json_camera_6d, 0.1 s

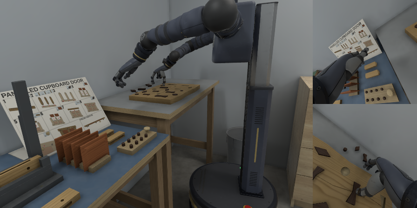R 15 -147 1388, -4 95 32, -86 -19 48, 70, tips 15 4 124, 24 90 126, 7 89 126, -10 40 66, -22 39 60. L -113 -73 876, 5 96 27, 95 3 -30, 0, tips 64 -96 80, 23 -81 105, 5 -84 111, -13 -78 106, -32 -69 91. Base. Camera 1133, -5 -96 -27
{"right": {"position": [0.015, -0.147, 1.388], "rotation": [-0.514, 0.253, -0.820, -0.857, -0.195, 0.477], "gripper": 0.070, "thumb": [0.015, 0.004, 0.124], "index": [0.024, 0.090, 0.126], "middle": [0.007, 0.089, 0.126], "ring": [-0.010, 0.040, 0.066], "little": [-0.022, 0.039, 0.060]}, "left": {"position": [-0.113, -0.073, 0.876], "rotation": [0.300, -0.270, 0.915, 0.953, 0.034, -0.302], "gripper": 0.000, "thumb": [0.064, -0.096, 0.080], "index": [0.023, -0.081, 0.105], "middle": [0.005, -0.084, 0.111], "ring": [-0.013, -0.078, 0.106], "little": [-0.032, -0.069, 0.091]}, "base": [0.000, 0.000, 0.000]}

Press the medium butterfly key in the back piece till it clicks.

{"right": {"position": [0.015, -0.134, 1.392], "rotation": [-0.513, 0.252, -0.820, -0.857, -0.195, 0.477], "gripper": 0.071, "thumb": [0.015, 0.003, 0.124], "index": [0.024, 0.090, 0.126], "middle": [0.007, 0.090, 0.126], "ring": [-0.010, 0.040, 0.066], "little": [-0.021, 0.039, 0.060]}, "left": {"position": [-0.113, -0.073, 0.876], "rotation": [0.300, -0.270, 0.915, 0.953, 0.034, -0.302], "gripper": 0.000, "thumb": [0.064, -0.097, 0.079], "index": [0.023, -0.081, 0.105], "middle": [0.004, -0.084, 0.111], "ring": [-0.013, -0.078, 0.106], "little": [-0.032, -0.069, 0.092]}, "base": [0.000, 0.000, 0.000]}
